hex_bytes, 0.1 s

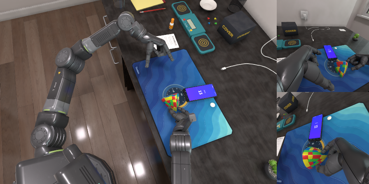R 185 757 262, -37 49 79, 89 44 14, 24, tips 15 20 124, 15 74 125, 6 44 74, -10 40 66, -22 39 59. L 108 647 443, 22 70 -68, -96 5 -27, 71, tips 15 12 123, 15 -105 124, 6 -43 74, -10 -41 66, -21 -39 60. Camera 801, 2 91 41, 100 -2 0

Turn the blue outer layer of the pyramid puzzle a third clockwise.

81D80C7DF7ED803804C0B8008008008008008008008008008008008008008008008027FB7FA800800800427800800800800800800800800800800800800800800800
